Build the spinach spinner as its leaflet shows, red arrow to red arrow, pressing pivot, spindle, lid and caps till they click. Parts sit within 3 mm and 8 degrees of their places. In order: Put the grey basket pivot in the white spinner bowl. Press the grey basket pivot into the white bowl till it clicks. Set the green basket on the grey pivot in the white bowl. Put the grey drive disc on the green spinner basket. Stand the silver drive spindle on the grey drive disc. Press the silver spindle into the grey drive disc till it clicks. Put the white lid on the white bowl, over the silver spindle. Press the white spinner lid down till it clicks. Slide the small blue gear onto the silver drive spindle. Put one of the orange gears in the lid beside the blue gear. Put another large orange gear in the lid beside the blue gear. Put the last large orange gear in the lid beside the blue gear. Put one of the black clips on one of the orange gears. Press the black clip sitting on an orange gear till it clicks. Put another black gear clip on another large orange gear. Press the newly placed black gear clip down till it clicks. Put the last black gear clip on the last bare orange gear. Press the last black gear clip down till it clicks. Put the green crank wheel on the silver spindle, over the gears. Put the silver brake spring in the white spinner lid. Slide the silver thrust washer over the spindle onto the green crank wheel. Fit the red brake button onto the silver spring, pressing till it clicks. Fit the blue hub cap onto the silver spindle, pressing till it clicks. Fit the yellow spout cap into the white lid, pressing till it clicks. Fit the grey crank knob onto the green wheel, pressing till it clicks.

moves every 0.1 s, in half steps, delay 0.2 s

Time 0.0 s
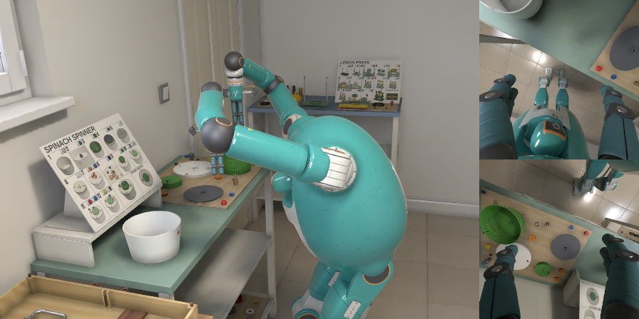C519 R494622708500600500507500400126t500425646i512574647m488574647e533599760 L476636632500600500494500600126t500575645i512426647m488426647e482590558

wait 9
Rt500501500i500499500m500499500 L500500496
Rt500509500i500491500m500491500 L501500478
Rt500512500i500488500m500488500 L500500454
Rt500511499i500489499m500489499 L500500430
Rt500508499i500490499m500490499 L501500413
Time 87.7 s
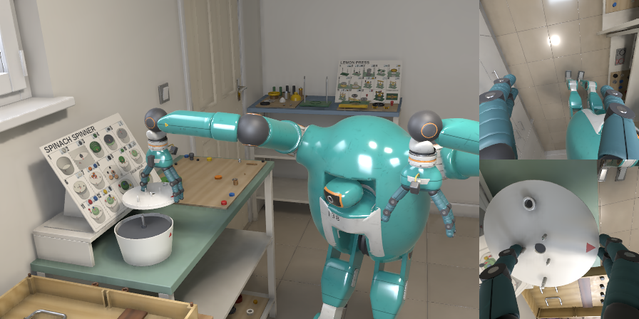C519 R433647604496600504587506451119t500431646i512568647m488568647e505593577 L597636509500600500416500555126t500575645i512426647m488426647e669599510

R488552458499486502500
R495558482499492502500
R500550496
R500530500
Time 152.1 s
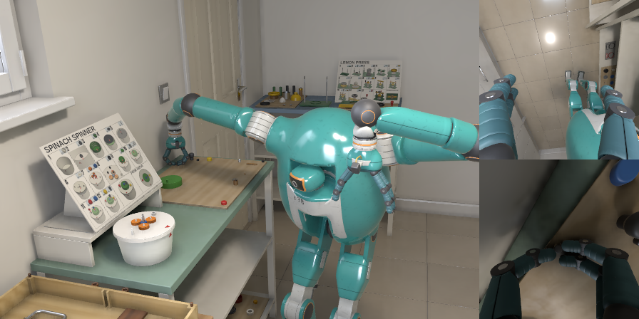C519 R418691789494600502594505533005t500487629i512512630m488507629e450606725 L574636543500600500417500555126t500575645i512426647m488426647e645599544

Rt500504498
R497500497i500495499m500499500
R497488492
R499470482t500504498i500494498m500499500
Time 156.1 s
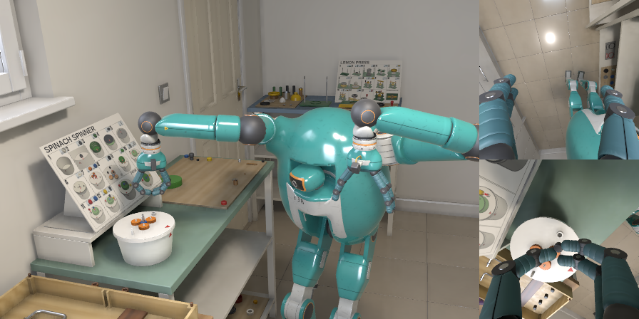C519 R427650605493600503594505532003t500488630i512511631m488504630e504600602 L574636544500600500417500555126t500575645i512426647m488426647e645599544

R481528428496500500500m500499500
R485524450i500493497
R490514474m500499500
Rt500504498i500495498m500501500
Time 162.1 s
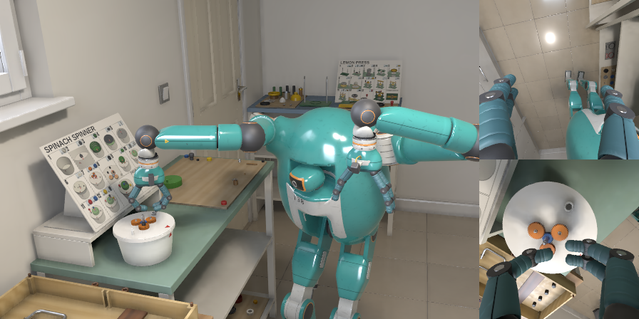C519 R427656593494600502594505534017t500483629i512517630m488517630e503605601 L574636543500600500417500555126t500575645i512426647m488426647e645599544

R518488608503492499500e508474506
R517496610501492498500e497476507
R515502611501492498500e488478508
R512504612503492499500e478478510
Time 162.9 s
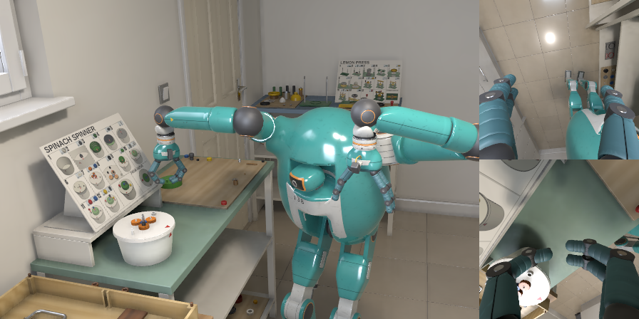C519 R434654640495600500589505546018t500482630i512517630m488517630e503594604 L574636543500600500417500555126t500575645i512426647m488426647e645599544

R510518611501492498500
R510520611501492498500
R508520611503492499500e421478546
R509522609503492497500e421478555
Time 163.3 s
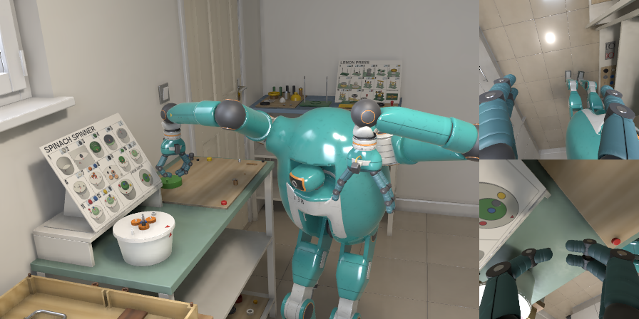C519 R436657664496600499586504551018t500482630i512517630m488517630e490589609 L574636543500600500417500555126t500575645i512426647m488426647e645599544

R510522607502492496500
R507524608501492498500
R505522609503492499500
R507524608503492499500
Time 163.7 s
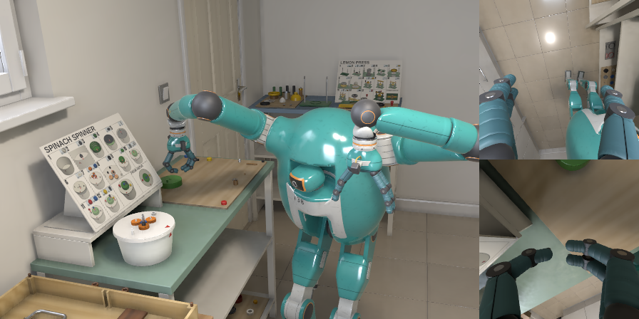C519 R437662688497600499583503556018t500482630i512517630m488517630e472584622 L574636543500600500417500555126t500575645i512426647m488426647e645600544

R507524608501492498500
R507524608501492498500
R507524608503492499500
R505524607502492501500
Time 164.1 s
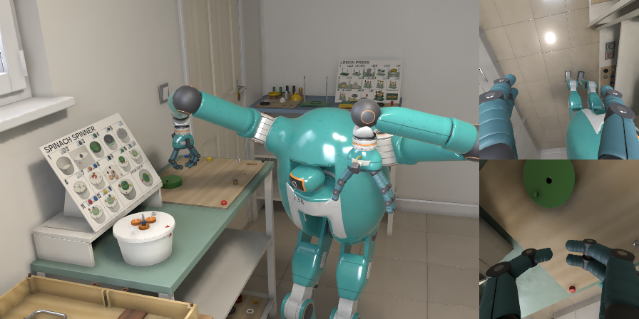C519 R438667712498600499579502561018t500482630i512517630m488517630e455583642 L574636543500600500417500555126t500575645i512426647m488426647e645599544

R505524607500492500500
R507524608501492498500
R506522610503492499500
R505520609503492499500
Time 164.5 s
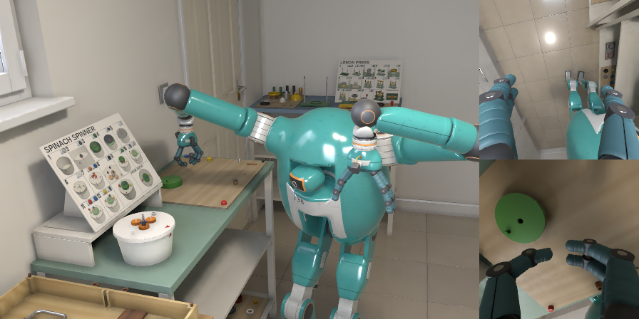C519 R439672733498600499576502565018t500482630i512517630m488517630e444585665 L574636543500600500417500555126t500575645i512426647m488426647e645599544

R505520607500492500500
R505520607500492500500
R506518610503492499500
R506516610503492499500
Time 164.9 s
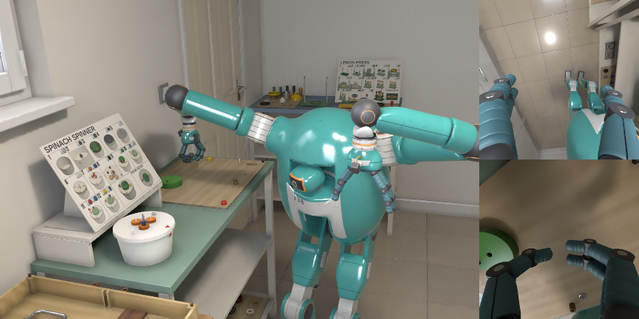C519 R440677760499600499571501571018t500482630i512517630m488517630e441590689 L574636543500600500417500555126t500575645i512426647m488426647e645599544

R505514607502492501500
R506514605502492501500
R507514599500492500500
R506512581500494500500
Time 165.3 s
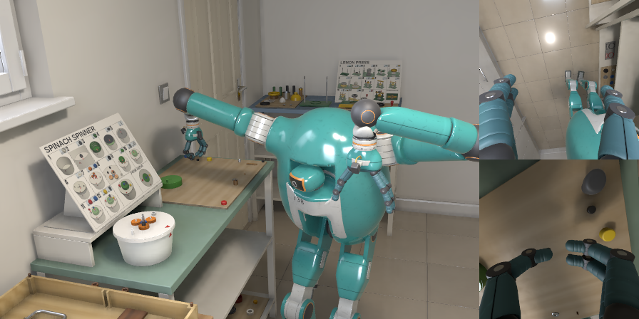C519 R442681784500600500566500575018t500482630i512517630m488517630e445598711 L574636543500600500417500555126t500575645i512426647m488426647e645599544

R503512558502496501500
R500506530
R499502508
hold
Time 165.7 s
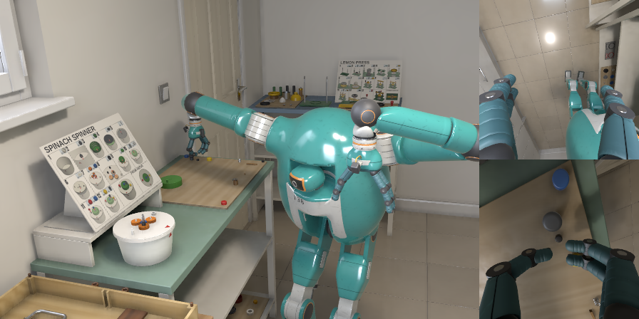C519 R443683800501600499563500577018t500482630i512517630m488517630e453606728 L574636544500600500417500555126t500575645i512426647m488426647e645599544

R500500500
R500502500
R498516499
R495532496
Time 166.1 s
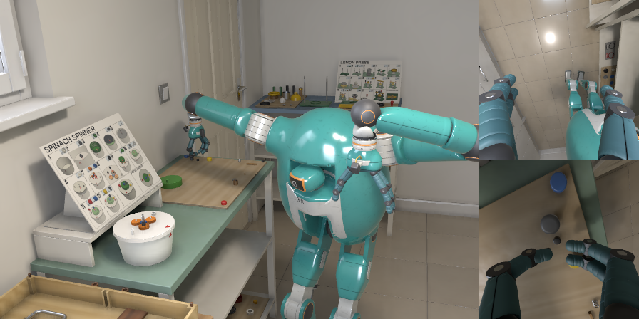C519 R443683800500600500563500577018t500482630i512517630m488517630e454606729 L574636543500600500417500555126t500575645i512426647m488426647e645599544

R497536497
R499532497
R500518500
R502506501
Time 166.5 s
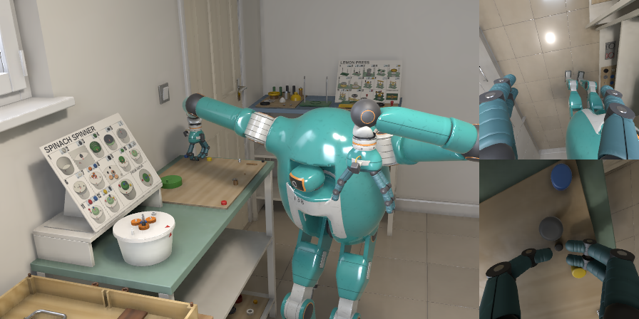C519 R442689800500600500563500577018t500482630i512517630m488517630e454608730 L574636543500600500417500555126t500575645i512426647m488426647e645599544

hold
Rt500505500i500496500m500496500
Rt500506500i500495500m500495500
Ri500495500
Ri500495500m500495500
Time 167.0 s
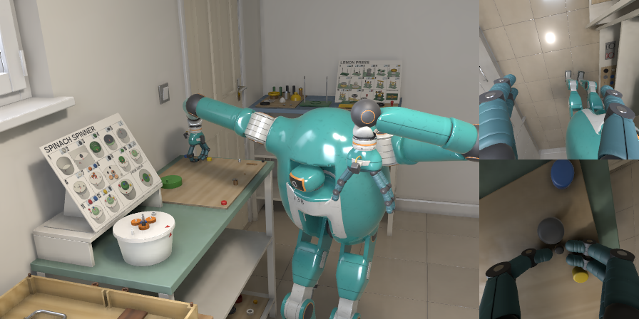C519 R442691799500600500563500577017t500483629i512516630m488517630e455608731 L574636543500600500417500555126t500575645i512426647m488426647e645599544

Rt500498500i500498500m500495500
Ri500501500m500495500
Ri500501500m500495500
Rm500495500
